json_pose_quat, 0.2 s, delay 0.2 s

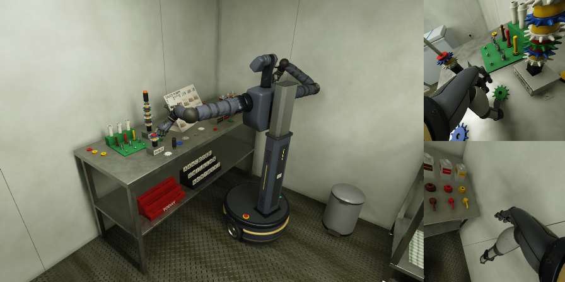R 331 -429 1084, 0 0 -100, 87 -50 0, 96, tips 15 -12 123, 21 106 124, 4 106 125, -13 107 122, -28 104 102. L 432 596 841, 31 8 -95, 23 -97 -1, 30, tips 16 -16 107, 16 -79 108, 6 -43 74, -10 -40 66, -21 -39 59. Base. Camera -1042 1244 1613, 71 -53 -46, -59 -81 2
{"right": {"position": [0.331, -0.429, 1.084], "rotation": [0.000, -0.866, -0.500, 0.001], "gripper": 0.096, "thumb": [0.015, -0.012, 0.123], "index": [0.021, 0.106, 0.124], "middle": [0.004, 0.106, 0.125], "ring": [-0.013, 0.107, 0.122], "little": [-0.028, 0.104, 0.102]}, "left": {"position": [0.432, 0.596, 0.841], "rotation": [0.021, -0.980, -0.115, -0.161], "gripper": 0.030, "thumb": [0.016, -0.016, 0.107], "index": [0.016, -0.079, 0.108], "middle": [0.006, -0.043, 0.074], "ring": [-0.010, -0.040, 0.066], "little": [-0.021, -0.039, 0.059]}, "base": [0.000, 0.000, 0.000]}

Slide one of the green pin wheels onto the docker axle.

{"left": {"position": [0.432, 0.603, 0.811], "rotation": [0.018, -0.981, -0.105, -0.164], "index": [0.016, -0.078, 0.107], "ring": [-0.010, -0.040, 0.065]}}
